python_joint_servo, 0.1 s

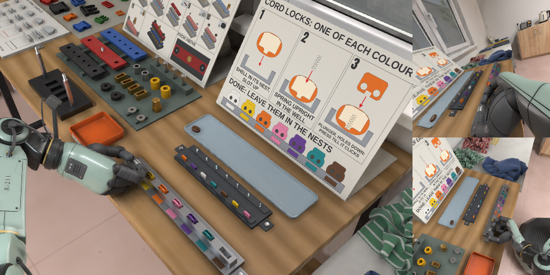R joints -43 25 71 -64 -106 160, 626 189 30, 78 -29 -56, -34 -94 0, 10, tips 23 35 129, 24 75 131, 8 52 84, -13 49 75. Torso joints 585. Base. Camera 162 -255 713, 62 36 -70, 49 -87 -1
arm.servo_j([-0.752, 0.431, 1.236, -1.121, -1.855, 2.790])
arm.gripper.move(0.010)
arm.move_thumb(0.023, 0.035, 0.129)
arm.move_index(0.024, 0.075, 0.131)
arm.move_middle(0.008, 0.052, 0.084)
arm.move_ring(-0.013, 0.049, 0.075)
torso.move(0.585)
base.move(0.000, 0.000, 0.000)

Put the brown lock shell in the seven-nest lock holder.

arm.move_index(0.024, 0.077, 0.131)
arm.move_middle(0.008, 0.052, 0.088)
arm.move_ring(-0.013, 0.049, 0.078)
